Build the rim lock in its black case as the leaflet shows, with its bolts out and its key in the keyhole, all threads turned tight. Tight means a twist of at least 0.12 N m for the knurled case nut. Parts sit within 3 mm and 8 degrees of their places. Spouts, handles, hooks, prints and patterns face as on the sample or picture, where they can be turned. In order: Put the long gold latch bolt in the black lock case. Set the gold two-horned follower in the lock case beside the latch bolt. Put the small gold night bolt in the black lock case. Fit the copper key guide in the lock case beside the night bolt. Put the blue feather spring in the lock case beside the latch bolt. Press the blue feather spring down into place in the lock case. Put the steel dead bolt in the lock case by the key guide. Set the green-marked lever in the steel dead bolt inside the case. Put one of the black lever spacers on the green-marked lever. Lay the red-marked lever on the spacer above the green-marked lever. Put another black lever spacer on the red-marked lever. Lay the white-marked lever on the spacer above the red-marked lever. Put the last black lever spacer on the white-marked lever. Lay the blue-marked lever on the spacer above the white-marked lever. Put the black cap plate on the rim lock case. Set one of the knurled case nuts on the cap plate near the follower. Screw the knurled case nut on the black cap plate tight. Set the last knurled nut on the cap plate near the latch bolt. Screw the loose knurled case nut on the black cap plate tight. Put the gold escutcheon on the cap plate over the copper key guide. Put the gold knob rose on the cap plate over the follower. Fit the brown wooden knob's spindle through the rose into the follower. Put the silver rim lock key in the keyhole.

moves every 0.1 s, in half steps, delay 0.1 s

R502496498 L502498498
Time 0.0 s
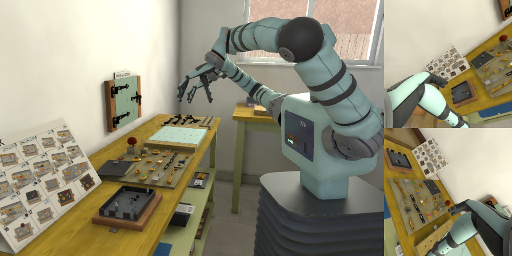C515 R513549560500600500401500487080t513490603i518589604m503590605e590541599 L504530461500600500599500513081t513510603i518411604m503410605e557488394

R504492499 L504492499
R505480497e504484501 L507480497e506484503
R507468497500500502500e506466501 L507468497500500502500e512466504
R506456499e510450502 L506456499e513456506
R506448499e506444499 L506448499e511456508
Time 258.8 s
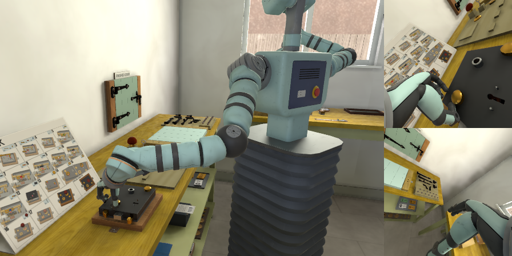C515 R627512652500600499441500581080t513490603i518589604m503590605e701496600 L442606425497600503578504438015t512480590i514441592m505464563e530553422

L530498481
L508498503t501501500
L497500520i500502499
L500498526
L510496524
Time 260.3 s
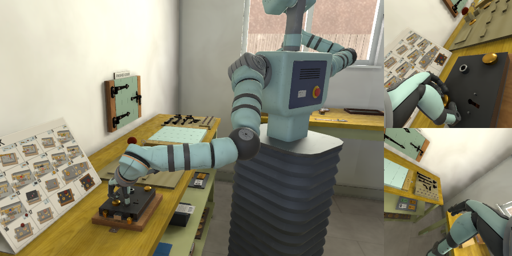C515 R628512652500600500441500581080t513490603i518589604m503590605e701496600 L448606429497600502578504438015t514481590i514443591m505464563e537554421

hold
L486496514
L472496522
L483498507
L498498489
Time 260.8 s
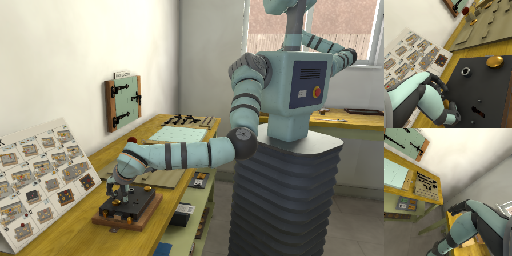C515 R628512652500600500441500581080t513490603i518589604m503590605e701496600 L446606431497600502578504437016t514481590i514441591m505464563e534554422

L499498480
L494498477
L483498479t496498500
L476498486
L472498495t496497499
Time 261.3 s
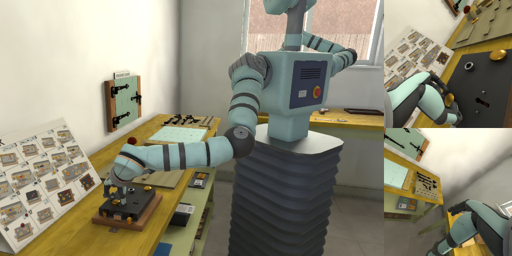C515 R629512652500600499441500581080t513490603i518589604m503590605e701496600 L445606428497600502578504438017t516482591i514441591m505464563e532554422

L475498504
L499498496
L525498482
L537498474t502500500
L537498474
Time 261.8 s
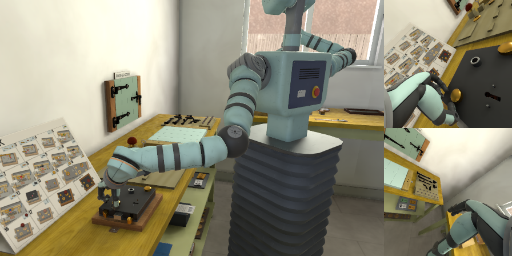C515 R627512652500600499441500581080t513490603i518589604m503590605e701496600 L442606425497600502578504437015t512480590i514441591m505464563e530553422

L518498491t502501500
L500498512i500501500
L498498524
L506498527
L514498523
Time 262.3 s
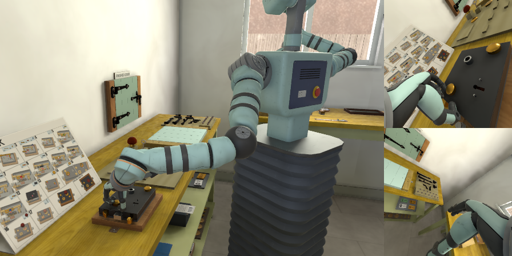C515 R628512652500600500441500581080t513490603i518589604m503590605e701496600 L447606423497600503578504438016t514480590i514439592m505464563e534553421

L522496516i500503499
L525496506
L520498499i501505498
L501498506
L479498519i501507498
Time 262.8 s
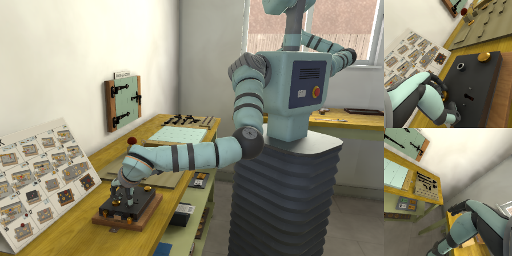C515 R628512652500600499441500581080t513490603i518589604m503590605e701496600 L451606427497600502578504437018t514480590i513437592m505464563e539553420

L465498527
L465496527i500499500
L480496511i500498501
L497498491i500497501
L499498480
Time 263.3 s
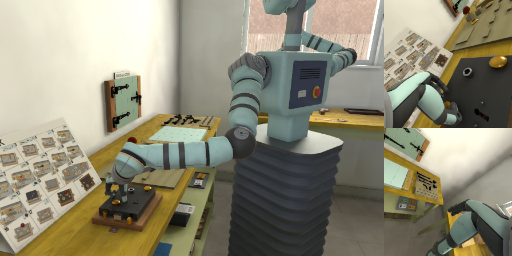C515 R628512652500600500441500581080t513490603i518589604m503590605e701496600 L445606431497600502578503438016t516482591i514442591m505464563e534554421

L494498477t497498500
L485498479
L477498480t493500500
L472500485t492499499
L471500489t488497499
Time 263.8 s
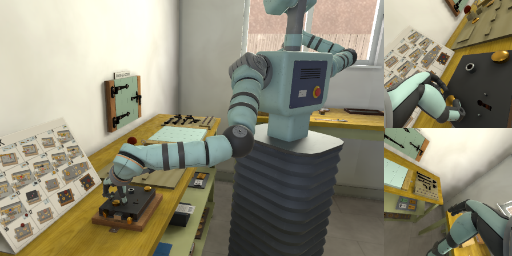C515 R629512653500600499441500581080t513490603i518589604m503590605e701496600 L444606428497600502578504438018t524483592i514441591m505464563e531553422

L487502482t486495498
L507504471t483494497
L521506469t485493496
L531502475t496498499
L519496495t502500501
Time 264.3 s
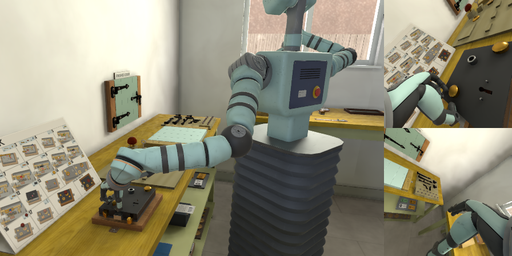C515 R627512652500600500441500581080t513490603i518589604m503590605e701496600 L445607423497600502578504438015t511480590i514441591m505464563e532553421

L506494515t504502501
L502494525
L506496527
L512496522
L520496515i500504499
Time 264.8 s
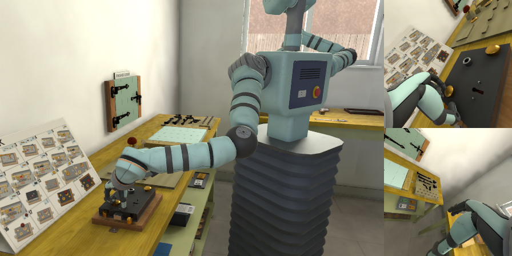C515 R628512652500600500441500581080t513490603i518589604m503590605e701496600 L447606425497600502578504438017t514480590i513438592m505464563e535553420

L525496506i500504499
L524498502
L501498508i501506498e501508506
L479498517i501506498
L480498513
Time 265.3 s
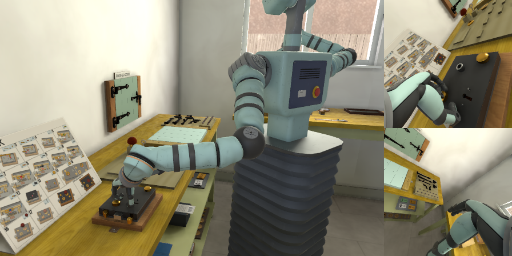C515 R628512652500600499441500581080t513490603i518589604m503590605e701496600 L451606428497600502578504438017t514481590i514440592m505464563e539554420

L491498507i500499500
hold
hold
L495498495500484500500
L488498488500466500500i500499501
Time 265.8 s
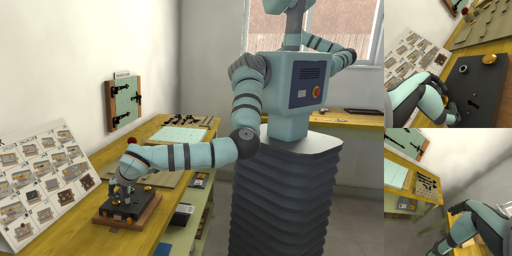C515 R628512652500600500441500581080t513490603i518589604m503590605e701496600 L448606429497600502578504438016t514481590i514442591m505464563e537554421

L488496486500462500500
L492494488500462500500
L497496493500462502500
L500496498498466502500
L500496500498478500500
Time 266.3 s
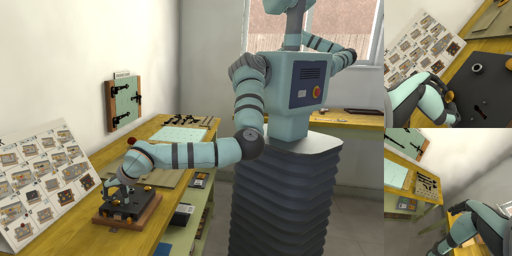C515 R628512652500600500441500581080t513490603i518589604m503590605e701496600 L446606426497600502595504468016t514481590i514441592m505464563e540555421

L500498502500492500500
hold
hold
Lt500498501i500503500
Lt501496501i501505500
hold
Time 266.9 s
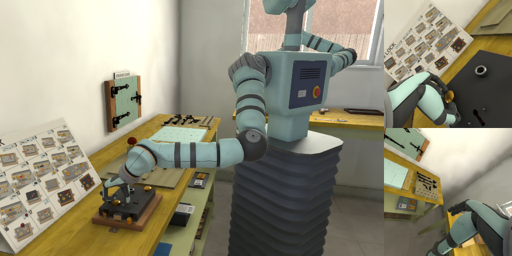C515 R628512652500600500441500581080t513490603i518589604m503590605e701496600 L446606426496600501597504477016t514481590i514441592m505464563e542555421

Lt501496500i501505500
Lt500500499i500501499
Lt500494497i501508496m500500498
Lt501487493i502514492m500500497
Lt502481491i504518489
Lm500500497
Lt502480490i504519489m500500497
hold
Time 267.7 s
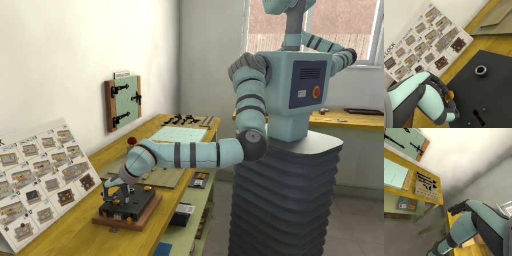C515 R628512652500600500441500581080t513490603i518589604m503590605e701496600 L446606426496600501597504477009t514477590i515446591m506464560e542555421

Lm500500497
hold
L500498502500504500500
L500498502500518500500m500500498e492498501
L500498502500532500500
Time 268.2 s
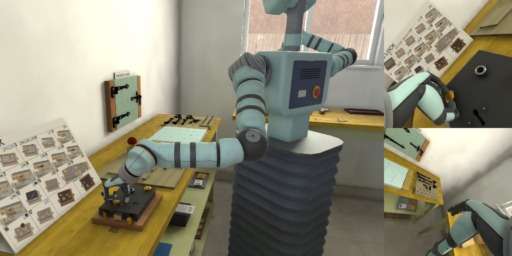C515 R628512652500600500441500581080t513490603i518589604m503590605e701496600 L446606426496600501596504474009t514476591i515446592m506464556e542555421

L499498504500538500500
L499498504500540500500m500499498
L501498504498540500500
L501498506498540500500
L503498507500540500500
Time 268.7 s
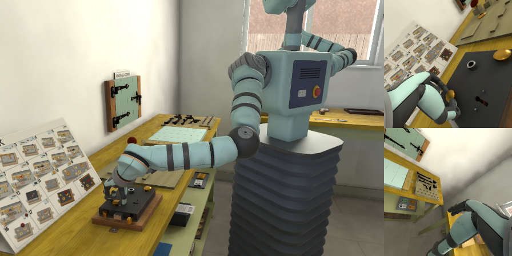C515 R628512652500600500441500581080t513490603i518589604m503590605e701496600 L446606426497600502582504442009t517476591i515446592m506463553e536553420

L503498505500540500500
L503498505498542500500
L503498505498540500500
L501498504500540498500
L501498504500540498500
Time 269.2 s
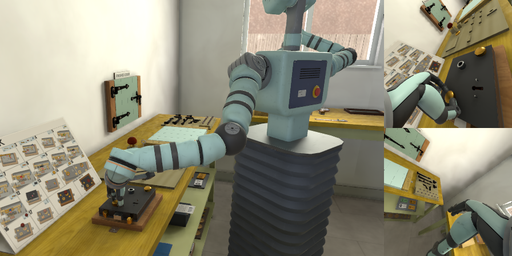C515 R628512652500600500441500581080t513490603i518589604m503590605e701496600 L446606427498600503555504417009t518475590i515446592m506463553e527551421

L504498503498540500500t497482490i504520487
L504498503498538500500
L506498503500524500500
L506498503500510500500
hold
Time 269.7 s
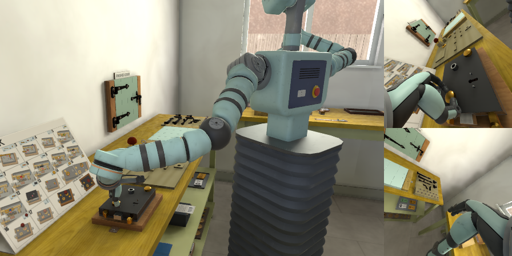C515 R627512652500600500441500581080t513490603i518589604m503590605e701496600 L446606427499600504529504405009t519475591i515446592m506463553e518548424

hold
L506498503498516500500
L506498503498530500500
L506498503500536500500t494482489i504520486
L504498501500536500500
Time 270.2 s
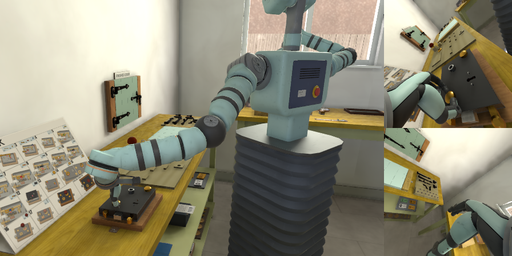C515 R628512652500600500441500581080t513490603i518589604m503590605e701496600 L446606427499600504516504401009t519476591i515446592m506463553e514547425

L502498500498536500500
L502498498498532500500
L498498500500520500500
hold
L496496499500502500500
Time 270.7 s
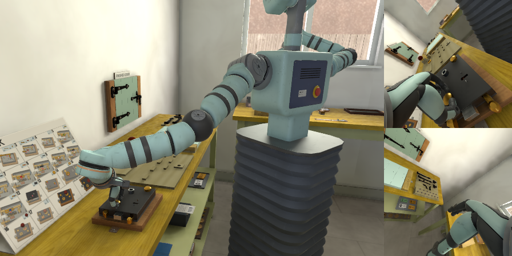C515 R628512652500600499441500581080t513490603i518589604m503590605e701496600 L447606427500600504491504400007t517475590i516447592m506463553e505545430

hold
hold
L498498500
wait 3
L498498500t495483490
hold
hold
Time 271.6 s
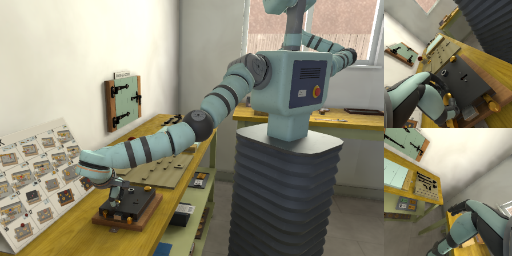C515 R628512652500600499441500581080t513490603i518589604m503590605e701496600 L447606427500600504490504401007t517474590i516447592m506462553e505545429

hold
Lt497484491i503519487
Lt498492496i501510495
L494498501t501500500i500501500
L492498501t500501500i500499500
Lt500502500i500498500
Lt499503500i500497500
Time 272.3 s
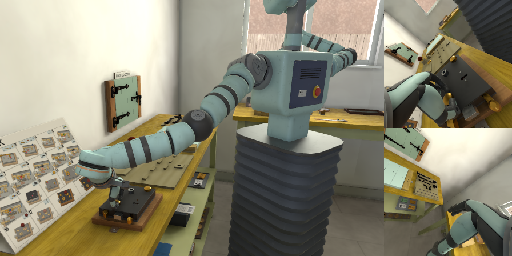C515 R628512652500600499441500581080t513490603i518589604m503590605e701496600 L447606427500600504490504401008t517475591i516447592m506462553e505544430

Lt499504500i500496500
Lt498507501i499494499m500501504
Lt498505500i499496500m500500505
Lt498502500i499498500m500500505
Li499500500m500500505
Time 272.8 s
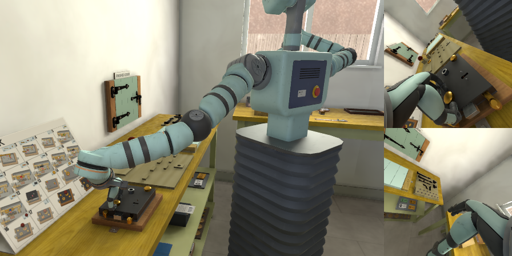C515 R628512652500600500441500581080t513490603i518589604m503590605e701496600 L446606427500600504490504401018t515482591i515440592m506463557e504544430

Lm500500504
Lm500500504
L500496502
hold
L500496500
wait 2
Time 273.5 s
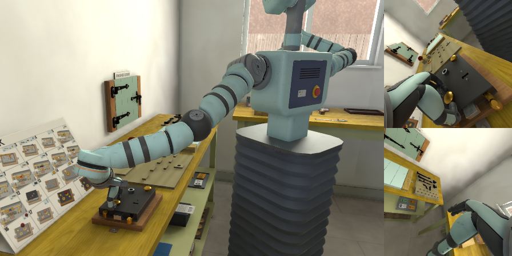C515 R628512652500600500441500581080t513490603i518589604m503590605e701496600 L446606427500600504490504401017t514481591i514440592m506463562e504544430

L502494502i500499500
L502484511t499506500i499494500
L503472521t498509500i499491500
L506470550
L509474581500502500500
L512478599t500502500
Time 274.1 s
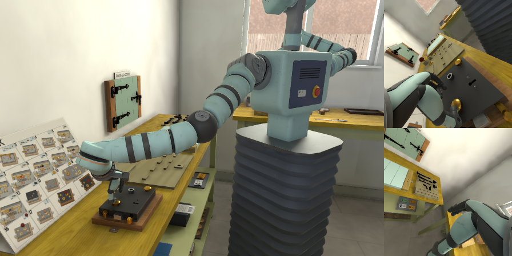C515 R628512652500600500441500581080t513490603i518589604m503590605e701496600 L447601432500600503490503401028t513488591i513433592m506463562e510545426

L512482608502502500500
L510486611502504500500
L510490611
L512492611502504498500
L510494611
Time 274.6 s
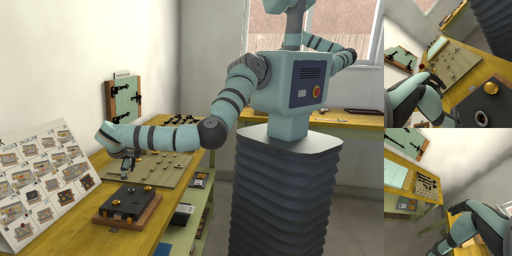C515 R628512652500600500441500581080t513490603i518589604m503590605e701496600 L450598458500600502488502401031t513490591i513431591m506463562e515549426

L510494611500504500500
L510496611500504500500e478524535
L510496611502504500500e475526540
L510498611502504500500e470524544
L512500611500504500500e469522550
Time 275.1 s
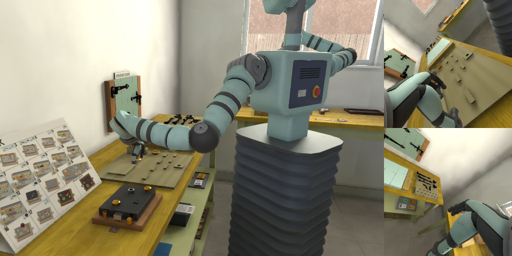C515 R628512652500600500441500581080t513490603i518589604m503590605e701496600 L453597488500600502484502401031t513490591i513431591m506463562e510555434

L512500611500504500500e466522555
L510502609502504500500
L510504607502504500500
L510504607502504500500
L510508609500504500500
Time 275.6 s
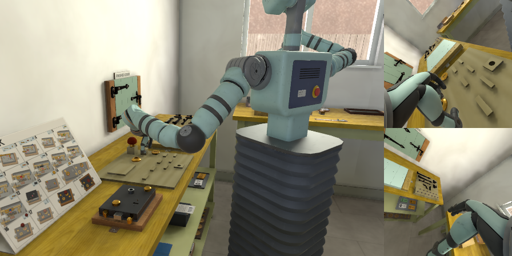C515 R628512652500600499441500581080t513490603i518589604m503590605e701496600 L457598522501600502480502402031t513490591i513431591m506463562e501560449

L510510607e480522584
L511512605502502500500
L510518597502502502500
L508524583502502502500
L505528554
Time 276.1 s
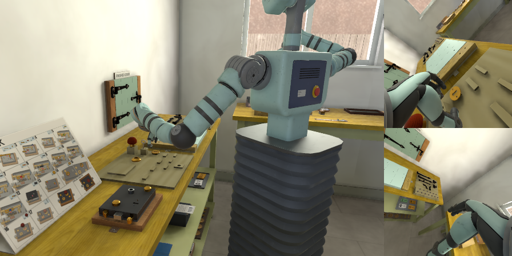C515 R628512653500600499441500581080t513490603i518589604m503590605e701496600 L459601549501600501477502403031t513490591i513431591m506463562e495565472

L504526525500500500500
L503514507
L500502498
hold
hold
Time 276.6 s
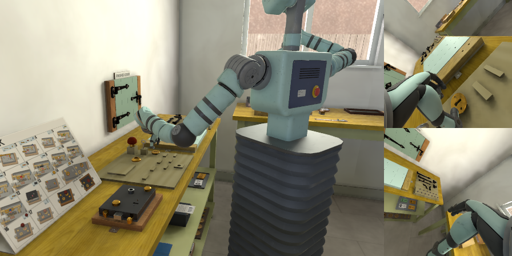C515 R628512653500600499441500581080t513490603i518589604m503590605e701496600 L460608559501600501476501403031t513490591i513431591m506463562e496567479

hold
hold
L501496496
hold
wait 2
L503512496
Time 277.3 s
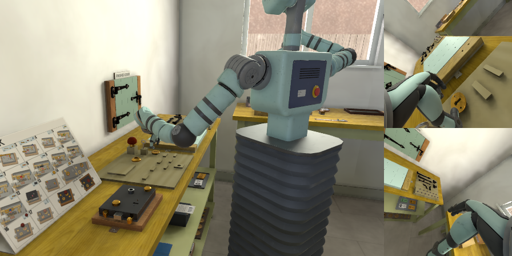C515 R628512653500600499441501581080t513490603i518589604m503590605e701496600 L460608559501600501476501403031t513490591i513431591m506463562e496567479

L503526496
L500530498
L498524498
L500514498
hold
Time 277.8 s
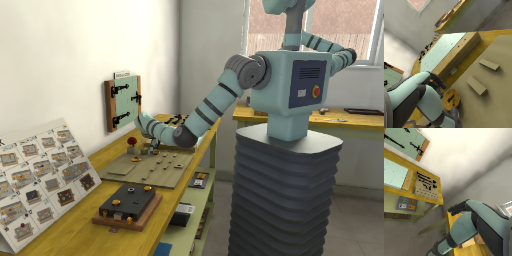C515 R628512653500600499441501581080t513490603i518589604m503590605e701496600 L460614559501600501476501403031t513490591i513431591m506463562e497568480

hold
hold
Lt501495500i501505500
L500496498
hold
Lt500496500i500505500
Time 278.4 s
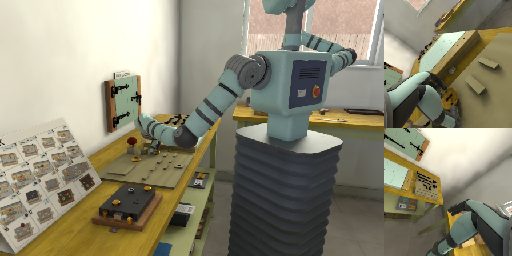C515 R628512653500600499441501581080t513490603i518589604m503590605e701496600 L460615559501600501476501403025t513487591i514435592m506463562e498569480

Lt500499500i500505500
Lt500501499i500501499
Lt500498499i500503499m500500498
Lm500500497
Lt500496499
Li500504499m500500497
L500496498t500496499m500500497
L500490498i501505499
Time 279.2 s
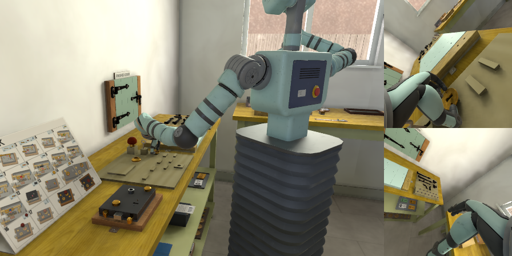C515 R628512653500600499441501581080t513490603i518589604m503590605e701496600 L460614559501600501476501403023t513485590i514437591m506463560e498569480

L501480496t500495499i501506498m500500497
L501468482
L500460462e500496464
L501460433m500500498
L503464411
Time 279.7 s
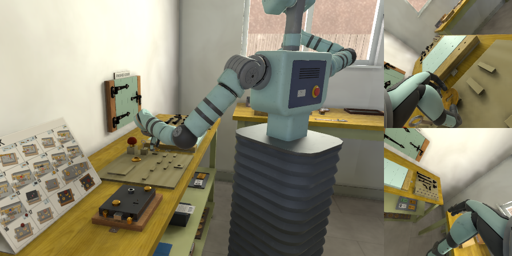C515 R628512653500600499441501581080t513490603i518589604m503590605e701496600 L460610556500600501476501403023t514485591i514437591m506463556e497568476

L500470401
L499476396m500499498
L501480397
L501484395e531480424
L501488395500498500500e536482431
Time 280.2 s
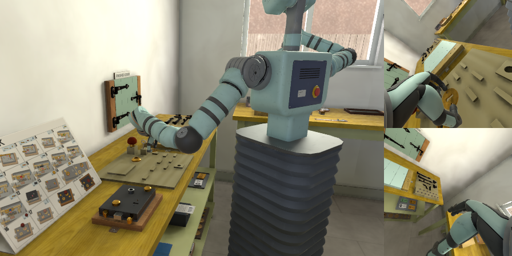C515 R628512652500600499441500581080t513490603i518589604m503590605e701496600 L460602532500600502476502403023t514485591i514437591m506462553e501562453

L501488395e536478433
L499490394e535476439
L499492394
L499494394
L501496395
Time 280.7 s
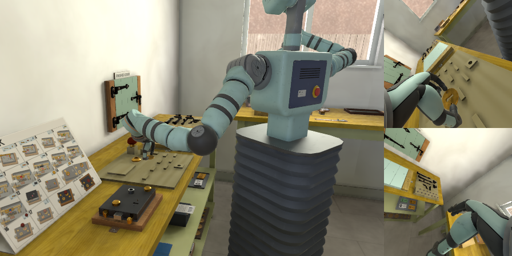C515 R628512652500600499441500581080t513490603i518589604m503590605e701496600 L460599503500600502477502403023t514485591i514437591m506462552e511557435

L501496395
L501496395
L499498396e529482472
L499500396498498500500e524484478
L501502397e520482479
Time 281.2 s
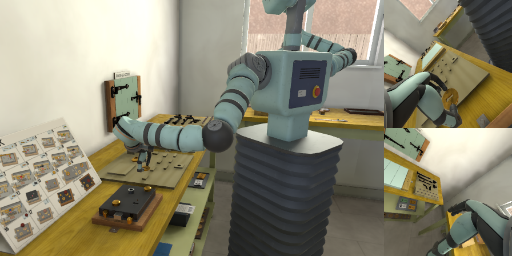C515 R628512652500600499441500581080t513490603i518589604m503590605e701496600 L461598471500600502477502403023t514485591i514437591m506462552e520550424

L501502397
L501504397
L501508397
L500510405
L499514419
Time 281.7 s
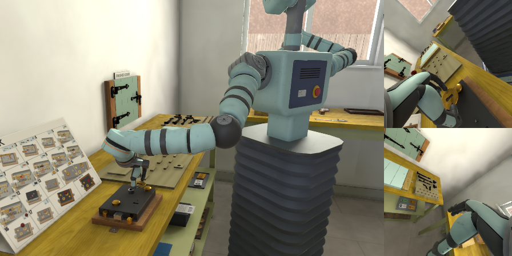C515 R628512652500600499441500581080t513490603i518589604m503590605e701496600 L461600442500600502478502402023t514485591i514437591m506462552e523545419

L501518447
L500518474
L499510492
L500502500
hold
